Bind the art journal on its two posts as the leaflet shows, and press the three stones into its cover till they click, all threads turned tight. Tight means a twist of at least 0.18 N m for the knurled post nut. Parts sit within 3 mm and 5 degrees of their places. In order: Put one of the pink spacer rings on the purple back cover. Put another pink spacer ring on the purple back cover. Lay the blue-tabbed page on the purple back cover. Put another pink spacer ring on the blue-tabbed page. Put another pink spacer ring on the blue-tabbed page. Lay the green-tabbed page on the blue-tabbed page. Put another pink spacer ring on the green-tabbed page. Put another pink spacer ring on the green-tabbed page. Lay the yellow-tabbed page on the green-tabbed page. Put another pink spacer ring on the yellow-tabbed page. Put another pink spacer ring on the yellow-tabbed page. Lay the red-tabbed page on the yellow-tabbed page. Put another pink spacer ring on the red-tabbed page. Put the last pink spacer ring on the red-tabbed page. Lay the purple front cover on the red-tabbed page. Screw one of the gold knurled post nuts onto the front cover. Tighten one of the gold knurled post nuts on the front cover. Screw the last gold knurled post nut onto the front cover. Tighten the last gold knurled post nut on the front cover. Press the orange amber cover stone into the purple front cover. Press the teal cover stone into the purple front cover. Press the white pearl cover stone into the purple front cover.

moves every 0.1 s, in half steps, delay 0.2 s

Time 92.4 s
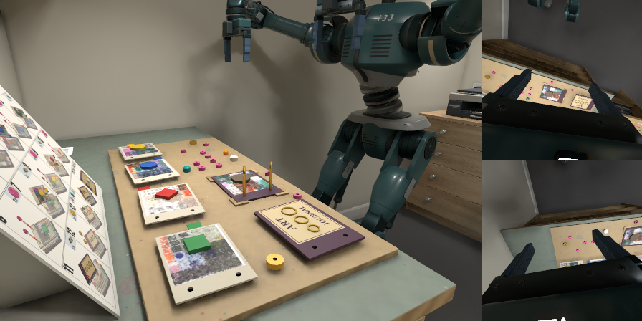C520 R498506519501600500553500415110e519461590 L561498448500600501554500416110e620460405

hold
B503501499
B511504498
B522507496
B532511494
B541514492
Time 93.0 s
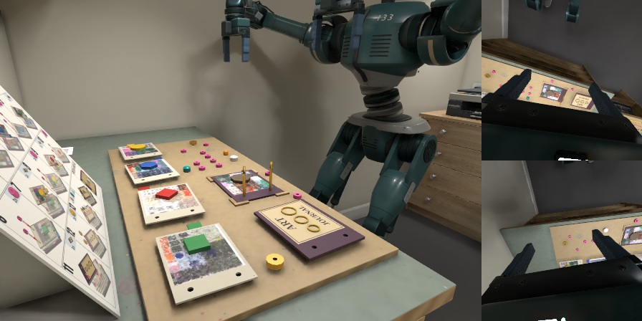C520 R496506517500600500552499415110e518461589 L559498446500600500553500415110e618460403

B549517490
B556519488
B560520488
B561521488
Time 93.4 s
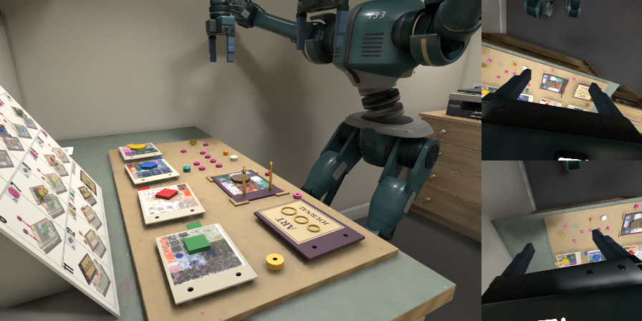C520 R483506505500600500550499414110e508461577 L544498432500600500551500414110e604460389

B562521488
B560520488
B556519488
B550517489
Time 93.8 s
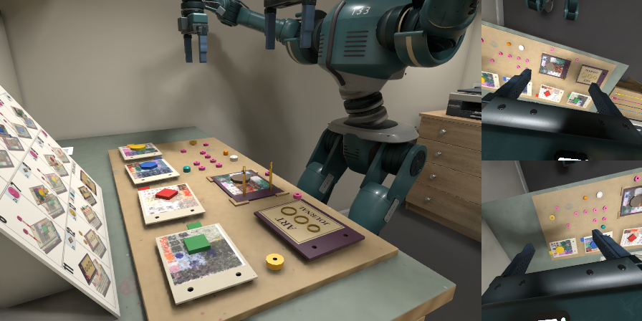C520 R464506488500600500547500412110e492461560 L522498413500600501548501412110e581460369

B543514491
B534511493
B525509495
B514505497
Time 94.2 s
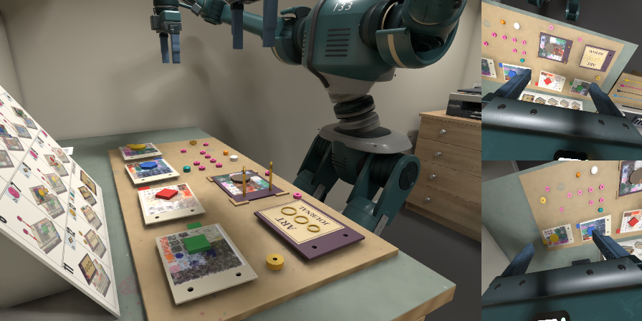C520 R449506476501600500544500410110e478461546 L504498399500600501545501411110e560460352

hold
hold
hold
hold
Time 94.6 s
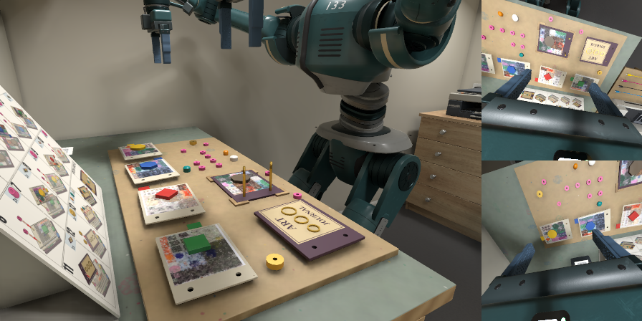C520 R445506473501600500544500410110e473461542 L500498396500600501544501410110e554460347

hold
hold
hold
R510516487500500500460 L513514482
R520534473500500500460 L526530459
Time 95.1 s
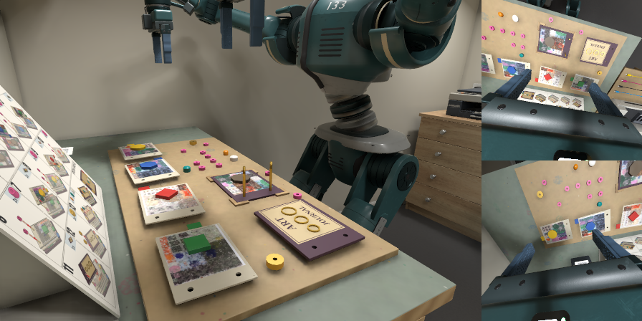C520 R445506474501600500544500410110e473461542 L500498397500600501544500410110e554460347

R532552458500500500460 L539546439
R539564449500500500460 L546554428
R544570446500500500460 L549560424
R544570446500498502460 L549560424
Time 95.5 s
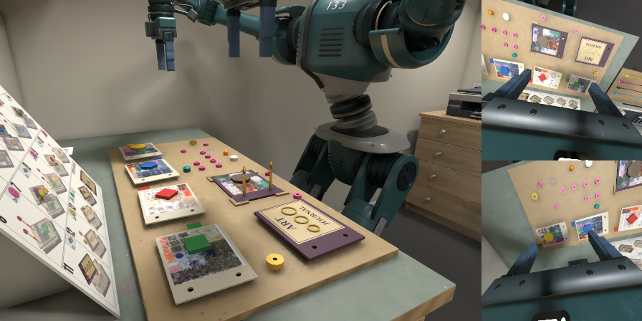C520 R449513468501600500544500410092e472462539 L505504389500600500544500410110e562465342

R542570445500498500460e484512453 L549558422e588534474
R544572444500500500468 L552558420e591530482
R544570444 L549558422
R544572446 L549560422
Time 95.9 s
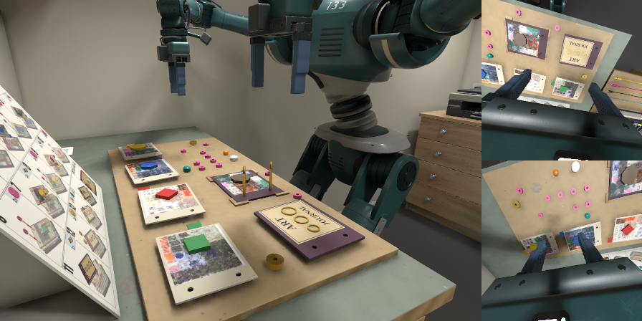C520 R459529457500600500544500410056e468466530 L516517372500600501544501410110e580474334

R542568447 L549560424
R539566449 L549560422
R532552458 L549558422
R522536471498498500500 L547556426
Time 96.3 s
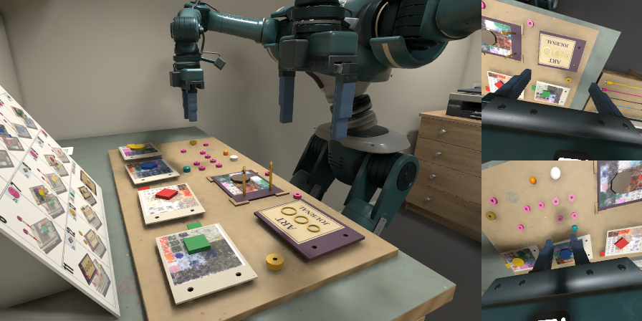C520 R469544445500600501544501410033e465471517 L528530355500600500544500410110e599481333

R512518486 L539544441
L528530457
L513516478
hold
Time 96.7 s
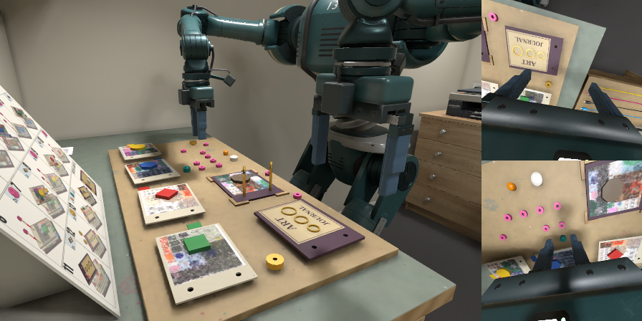C520 R474552438500600500545500411033e464475509 L538542339500600500544500410110e613485336

hold
hold
hold
hold
L500500502
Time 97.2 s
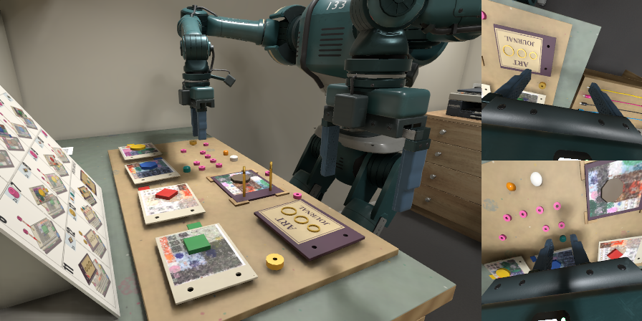C520 R474552438500600500545500411033e464475509 L540544337500600500544500410110e615486336

hold
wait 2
R500516500
R502534500
R504550501500502500500
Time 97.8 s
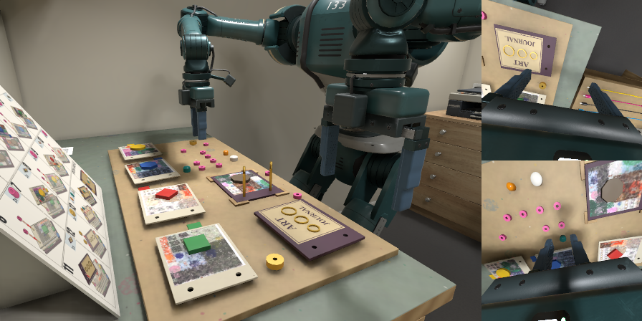C520 R474552438500600500545500411033e464475509 L540544337500600500544500410110e614486336

R502558502
R502550502e499520490
R502536500
R502516498
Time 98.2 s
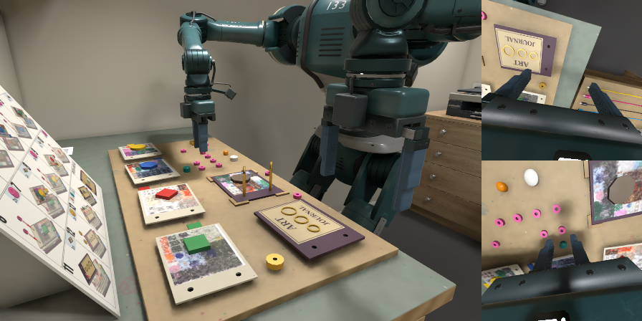C520 R474562438500600500544500410033e464481507 L540544337500600500544500410110e614486336

hold
R500500502
hold
hold
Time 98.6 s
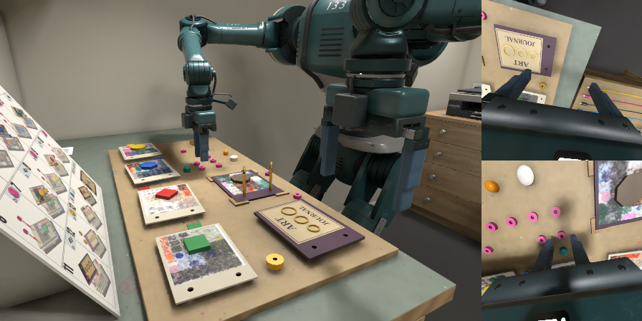C520 R475567438500600500544500410033e464482506 L540544337500600500544500410110e614486336

hold
R500516498
R498530498
R500536500
